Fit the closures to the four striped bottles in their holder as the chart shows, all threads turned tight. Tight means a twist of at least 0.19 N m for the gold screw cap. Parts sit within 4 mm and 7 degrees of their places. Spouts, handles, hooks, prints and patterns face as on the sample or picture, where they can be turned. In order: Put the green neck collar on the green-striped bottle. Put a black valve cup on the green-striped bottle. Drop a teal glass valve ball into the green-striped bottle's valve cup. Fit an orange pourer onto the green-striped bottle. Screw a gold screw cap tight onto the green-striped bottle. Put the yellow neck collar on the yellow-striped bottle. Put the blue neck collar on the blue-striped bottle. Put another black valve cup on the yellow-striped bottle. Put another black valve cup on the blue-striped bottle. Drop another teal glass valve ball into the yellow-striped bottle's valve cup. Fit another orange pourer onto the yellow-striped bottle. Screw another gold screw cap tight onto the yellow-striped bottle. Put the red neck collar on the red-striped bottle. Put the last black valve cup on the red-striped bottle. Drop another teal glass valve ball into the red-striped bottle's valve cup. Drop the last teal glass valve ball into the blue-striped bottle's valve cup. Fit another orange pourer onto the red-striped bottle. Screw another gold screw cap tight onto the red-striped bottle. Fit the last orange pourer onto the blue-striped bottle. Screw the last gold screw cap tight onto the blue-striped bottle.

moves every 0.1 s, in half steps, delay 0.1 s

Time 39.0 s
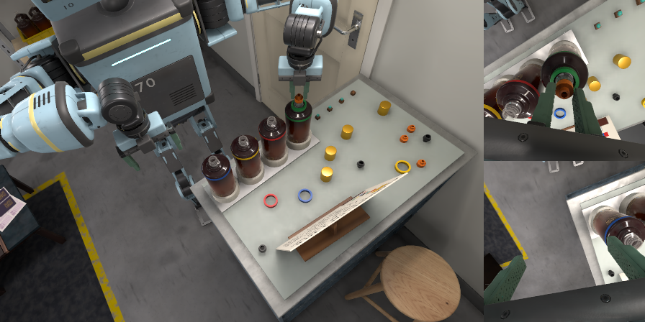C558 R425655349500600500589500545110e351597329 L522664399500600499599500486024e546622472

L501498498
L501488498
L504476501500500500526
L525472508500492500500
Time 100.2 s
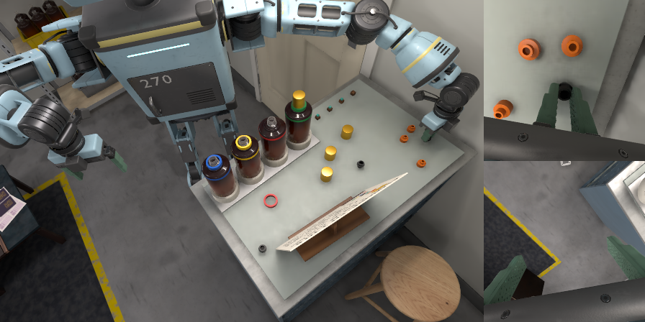C558 R387656341500600500599500512110e315603367 L626716387499600499586501551017e571635435

L490484499
L474466496
L451452494
L427446490
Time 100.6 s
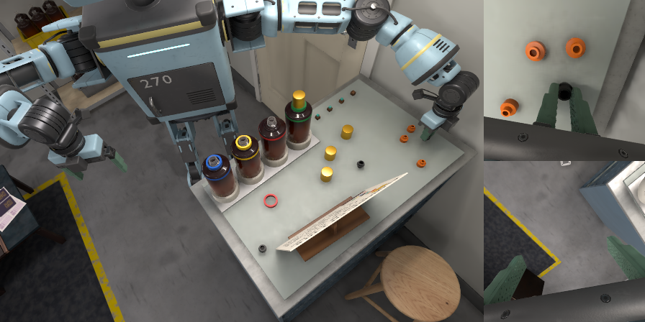C558 R388656341500600500599500512110e315603367 L624713387500600499586501551017e572633439

L413446490
L407450488
L403454487
L403456487e497498535
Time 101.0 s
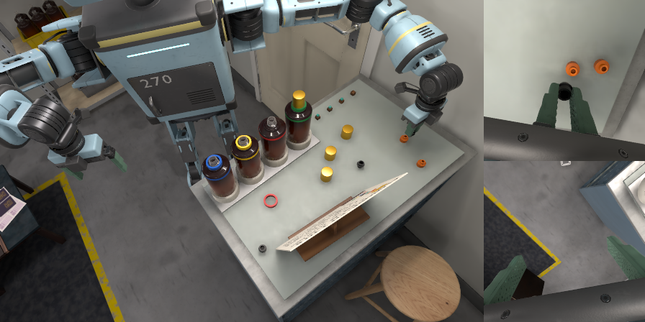C558 R387656341500600500599500512110e315603367 L609703385500600499586500551017e572628453

L401458488e499500527
L401460488e499502516
L401456486
L399468487
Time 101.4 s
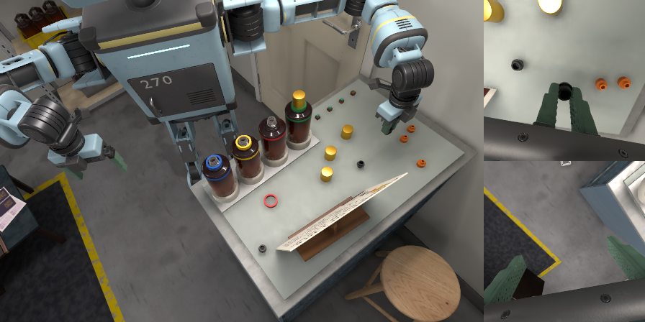C558 R388655341500600500599500512110e315602367 L585691382501600498586500551017e571627459

L399462485
L399462485
L399462487
L399462485
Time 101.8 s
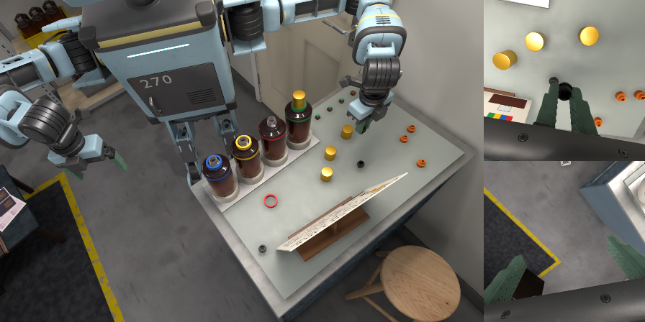C558 R387656341500600500599500512110e315603367 L564684380500600499586500551017e572627458

L399462485
L401464486
L403466487
L399464487
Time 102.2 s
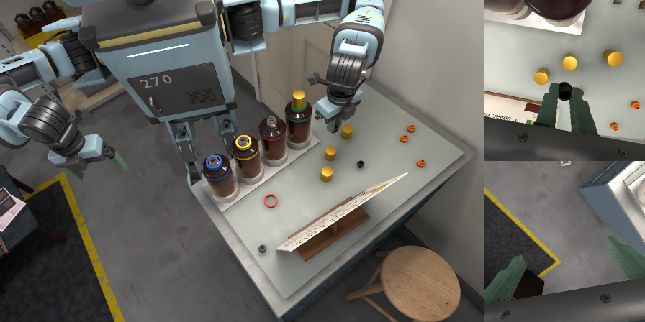C558 R387656341500600500599500512110e315603367 L542676377500600499586500551017e572626449

L399464487
L399466487e490482416
L399468485
L398470485
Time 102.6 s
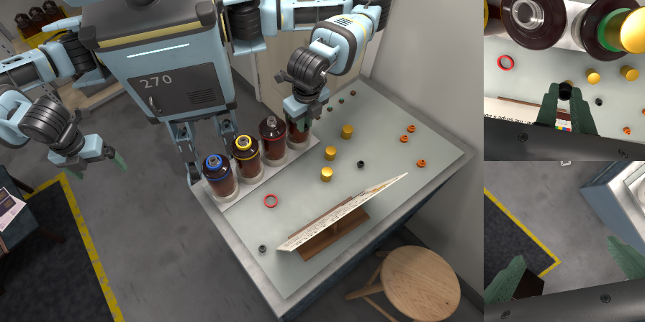C558 R387656341500600500599500512110e315603367 L520668375500600499586500551017e571624432

L397476486
L397482486
L397486486e449476401
L401490488e443474407
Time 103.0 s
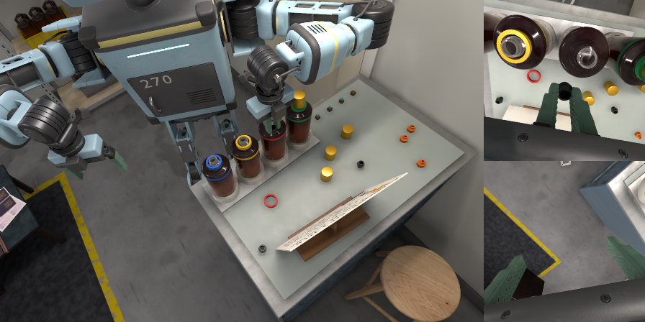C558 R387656341500600500599500512110e315603367 L498663372500600499586500551017e564620410

L419492490
L441494493
L470496496
L492500499
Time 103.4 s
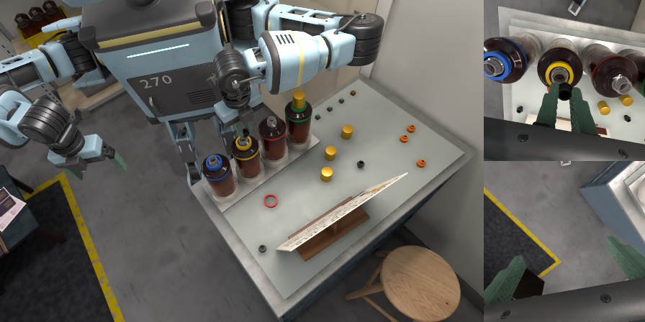C558 R387656341500600500599500512110e315603367 L480661370500600499586500551017e553616394

hold
hold
L501508498
L500514500
